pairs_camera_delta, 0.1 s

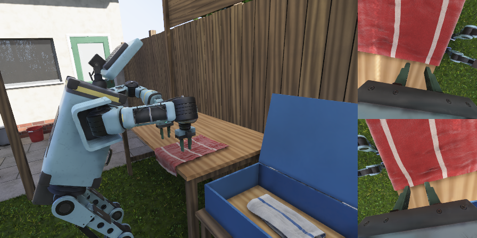R 42 170 1180, 6 96 28, 86 -19 47, 38. L -89 118 1384, 6 96 27, -87 19 -46, 38. Base. Camera 776, -6 -96 -28

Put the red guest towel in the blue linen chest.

R: position x=+5 y=+26 z=+5 rotation rx=-0.1 ry=-1.9 rz=-0.6 | L: position x=+0 y=+30 z=-2 rotation rx=-0.1 ry=-1.4 rz=-0.4 | base forward=+0 left=+0 turn_left=+0.0
